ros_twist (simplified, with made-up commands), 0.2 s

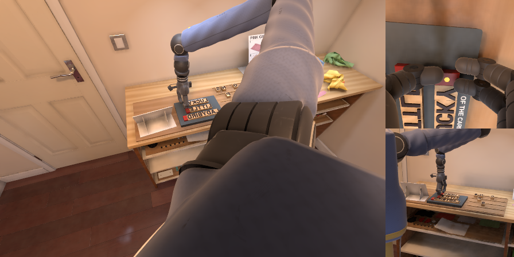R 521 -673 40, 1 -1 -100, 75 -66 1, 13, tips 0 -19 157, 15 16 160, -15 16 159. Base. Head -59 51. Camera 93 -75 709, 32 -53 -78, -86 -52 0

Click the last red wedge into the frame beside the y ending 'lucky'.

twist: {linear: {x: -0.001, y: 0.002, z: -0.014}, angular: {x: 0.00, y: 0.00, z: 0.00}}
gripper: {position: 0.008}
thumb: {thumb_x: 0.000, thumb_y: 0.008, thumb_z: -0.003}
index: {index_x: 0.000, index_y: -0.009, index_z: -0.001}
middle: {middle_x: 0.000, middle_y: -0.010, middle_z: -0.005}
cmd_vel: {linear: {x: 0.000, y: 0.000}, angular: {z: 0.00}}
head: {pan: 0.00, tilt: 0.00}
